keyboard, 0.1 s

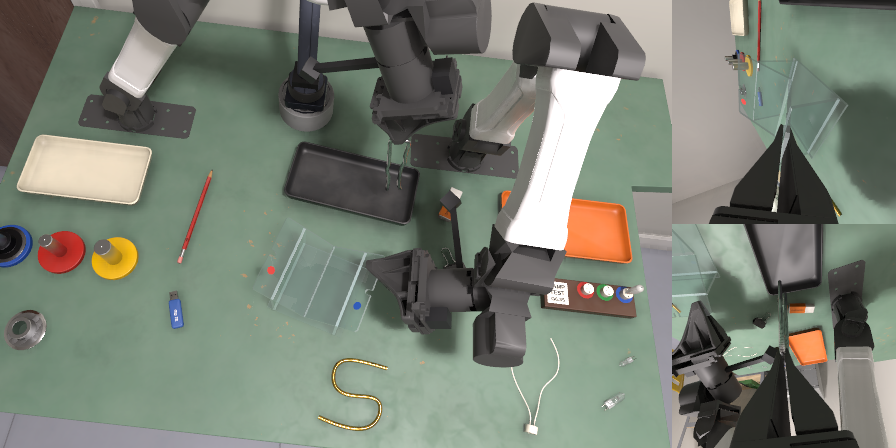R 116 554 359, 42 89 -17, 25 6 97, 4. L 97 676 216, -88 47 7, 45 87 -18, 4. Camera 1619, 6 92 38, 100 -6 0

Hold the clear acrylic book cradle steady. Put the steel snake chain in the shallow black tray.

R> d1 w2 x4 L> x3
